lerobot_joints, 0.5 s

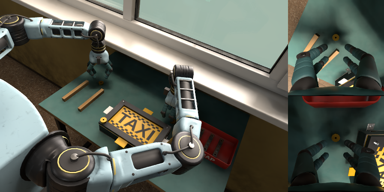R joints 74 41 -70 76 -104 96 31, 562 -264 53, 0 -1 -100, -100 -1 0, 40, tips 19 -28 131, 19 28 132, -19 28 131, -19 -28 131. L joints 92 28 -92 81 -88 90 4, 534 115 90, 0 0 -100, 65 -76 0, 40, tips 19 29 131, 19 -28 131, -19 -28 131, -19 28 131. Torso joints 575. Base. Camera -11 -420 731, 62 32 -72, 55 -83 10
{"right_j1.pos": 74.1, "right_j2.pos": 41.5, "right_j3.pos": -70.2, "right_j4.pos": 75.8, "right_j5.pos": -104.0, "right_j6.pos": 96.0, "right_j7.pos": 31.1, "right_grip.pos": 35, "right_thumb_x.pos": 18.6, "right_thumb_y.pos": -28.0, "right_thumb_z.pos": 131.1, "right_index_x.pos": 18.6, "right_index_y.pos": 27.8, "right_index_z.pos": 131.6, "right_middle_x.pos": -18.6, "right_middle_y.pos": 27.8, "right_middle_z.pos": 131.0, "right_ring_x.pos": -18.6, "right_ring_y.pos": -27.7, "right_ring_z.pos": 131.0, "left_j1.pos": 92.3, "left_j2.pos": 28.3, "left_j3.pos": -91.6, "left_j4.pos": 81.1, "left_j5.pos": -87.7, "left_j6.pos": 89.5, "left_j7.pos": 3.6, "left_grip.pos": 36, "left_thumb_x.pos": 19.0, "left_thumb_y.pos": 28.7, "left_thumb_z.pos": 131.4, "left_index_x.pos": 18.6, "left_index_y.pos": -27.9, "left_index_z.pos": 130.8, "left_middle_x.pos": -18.6, "left_middle_y.pos": -27.9, "left_middle_z.pos": 130.9, "left_ring_x.pos": -18.6, "left_ring_y.pos": 27.7, "left_ring_z.pos": 130.5, "t1.pos": 574.5, "forward.pos": 0.0, "left.pos": 0.0, "turn_left.pos": 0.0}

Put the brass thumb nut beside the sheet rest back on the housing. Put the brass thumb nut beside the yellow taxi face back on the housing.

{"right_j1.pos": 74.1, "right_j2.pos": 41.5, "right_j3.pos": -70.2, "right_j4.pos": 75.8, "right_j5.pos": -104.1, "right_j6.pos": 95.9, "right_j7.pos": 31.1, "right_grip.pos": 36, "right_thumb_x.pos": 18.6, "right_thumb_y.pos": -28.0, "right_thumb_z.pos": 131.2, "right_index_x.pos": 18.6, "right_index_y.pos": 28.4, "right_index_z.pos": 131.5, "right_middle_x.pos": -18.6, "right_middle_y.pos": 27.9, "right_middle_z.pos": 130.9, "right_ring_x.pos": -18.6, "right_ring_y.pos": -27.0, "right_ring_z.pos": 131.2, "left_j1.pos": 89.0, "left_j2.pos": 27.9, "left_j3.pos": -93.5, "left_j4.pos": 79.7, "left_j5.pos": -90.3, "left_j6.pos": 86.1, "left_j7.pos": 7.5, "left_grip.pos": 36, "left_thumb_x.pos": 19.0, "left_thumb_y.pos": 29.3, "left_thumb_z.pos": 130.9, "left_index_x.pos": 18.6, "left_index_y.pos": -28.8, "left_index_z.pos": 130.7, "left_middle_x.pos": -18.6, "left_middle_y.pos": -28.1, "left_middle_z.pos": 130.9, "left_ring_x.pos": -18.6, "left_ring_y.pos": 27.9, "left_ring_z.pos": 130.5, "t1.pos": 574.5, "forward.pos": 0.0, "left.pos": -0.1, "turn_left.pos": 0.0}
